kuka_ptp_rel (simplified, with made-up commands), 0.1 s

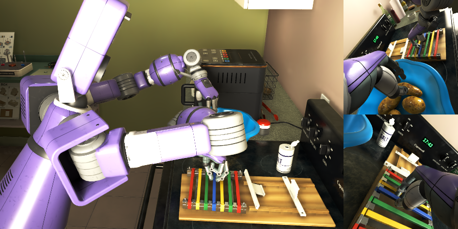R joints 129 35 -116 122 61 -97 131, 475 -159 50, 2 -7 -100, 72 -70 6, 5, tips 14 36 125, 23 55 126, 6 56 125, -10 43 56. L joints 107 21 -55 61 96 -90 -48, 591 53 171, 0 0 -100, -4 100 0, 17, tips 15 -31 125, 24 -63 126, 6 -63 126, -10 -40 66. Torso joints 438. Base. Camera -136 -852 693, 49 77 -41, 84 -54 0

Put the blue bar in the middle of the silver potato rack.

R: PTP_REL {A1 0.39, A2 -0.45, A3 -0.99, A4 -0.17, A5 0.14, A6 0.76, A7 0.50}
R: GRIP(0.0)
R: SET_thumb({thumb_x -1.5, thumb_y -8.4, thumb_z 3.1})
R: SET_index({index_x 1.1, index_y 4.0, index_z 1.7})
R: SET_middle({middle_x 0.3, middle_y 3.7, middle_z 2.3})
L: PTP_REL {A1 -0.04, A2 -0.10, A3 -0.04, A4 -0.25, A5 -0.02, A6 0.03, A7 -0.16}
L: GRIP(17.7)
